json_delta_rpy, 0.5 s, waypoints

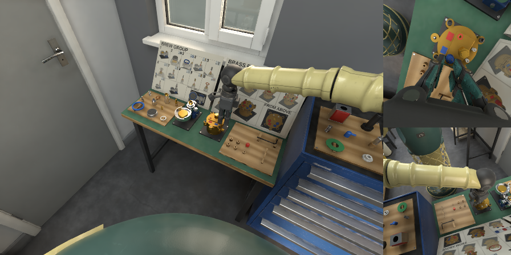R 739 186 854, -1 0 -100, 99 10 -1, 22. Camera 120 37 1471, 59 31 -74, 46 -89 0

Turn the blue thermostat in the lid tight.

{"arm": {"position": {"x": -15.3, "y": 4.6, "z": -0.1}, "rotation": {"roll": 0.2, "pitch": -0.2, "yaw": -43.3}, "grip": 0.09}}
